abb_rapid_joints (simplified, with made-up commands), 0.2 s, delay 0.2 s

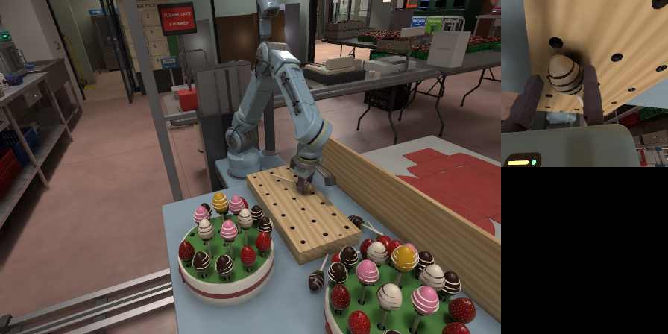R joints -24 27 -24 99 -14 76 125, 528 40 70, -15 -8 -99, 51 -86 0, 50. Torso joints 350. Base. Camera 1153 -314 556, -83 26 -50, 34 94 -7
MoveAbsJ [-24.0,27.3,-24.5,98.9,-14.4,76.3,125.5], v10, fine, tool0;
g_MoveTo 50.0;
Set_torso [349.9];
Set_base [0.0,0.0,0.0];

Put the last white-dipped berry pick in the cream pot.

MoveAbsJ [-24.2,27.2,-24.4,99.2,-14.2,75.9,125.8], v10, fine, tool0;
Set_base [0.0,-0.1,0.0];
